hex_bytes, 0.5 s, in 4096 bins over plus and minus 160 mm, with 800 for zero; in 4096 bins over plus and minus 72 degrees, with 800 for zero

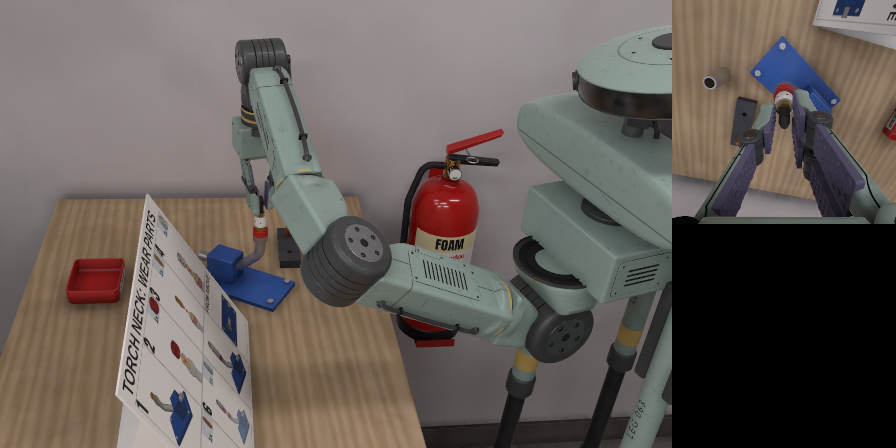R -90 666 1114, 0 100 0, -93 0 -36, 15. Base. Camera 863, 3 54 84, 100 -6 0

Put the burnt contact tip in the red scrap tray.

8028008008028019FFDFF800800800
